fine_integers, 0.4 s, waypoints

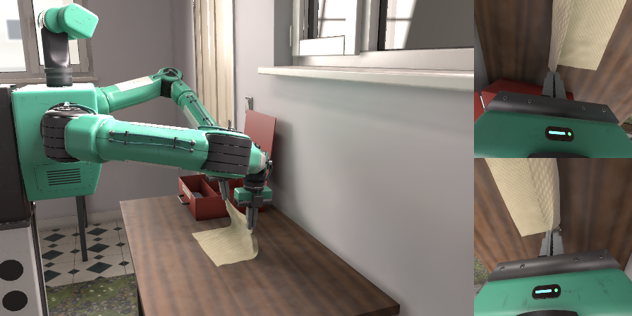R 579 -164 103, -5 6 -100, 100 1 -5, 3. L 571 72 125, 12 -6 -99, -99 -1 -12, 2. Base. Camera 130 -1332 618, 32 92 -23, 94 -33 -2
57876,-16409,10323,-21531,-21782,-32,263,57132,7203,12461,-21932,21841,-2009,184,0,0,0

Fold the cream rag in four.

53784,-17051,8867,-21635,-22251,-252,0,51390,6629,10849,-20630,20639,-3850,9,-15,22,1
